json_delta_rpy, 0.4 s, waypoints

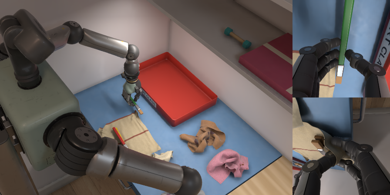R 331 6 32, 24 53 -81, -97 14 -20, 0, tips 0 -4 142, 23 -8 143, 0 9 150, -23 -7 143. L 570 245 56, 0 0 -100, 100 -9 0, 9, tips 0 16 145, 23 -10 147, 0 -11 146, -23 -11 147. Base. Camera -92 -763 1349, 41 55 -73, 81 -59 1

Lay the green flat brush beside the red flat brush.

{"right": {"position": {"x": 0.1, "y": -0.1, "z": -0.1}, "thumb": {"thumb_x": 0.0, "thumb_y": 10.1, "thumb_z": -5.1}, "index": {"index_x": 0.0, "index_y": -0.2, "index_z": 0.0}, "middle": {"middle_x": 0.0, "middle_y": -17.8, "middle_z": -7.7}, "ring": {"ring_x": 0.0, "ring_y": -0.3, "ring_z": -0.2}}, "left": {"position": {"x": -91.2, "y": -123.4, "z": 1.6}, "rotation": {"roll": 0.0, "pitch": 0.0, "yaw": -0.9}, "grip": 0.00, "thumb": {"thumb_x": 0.0, "thumb_y": -10.2, "thumb_z": -4.6}, "index": {"index_x": 0.0, "index_y": 6.1, "index_z": -2.2}, "middle": {"middle_x": 0.0, "middle_y": 4.5, "middle_z": -2.0}, "ring": {"ring_x": 0.0, "ring_y": 5.9, "ring_z": -2.2}}}
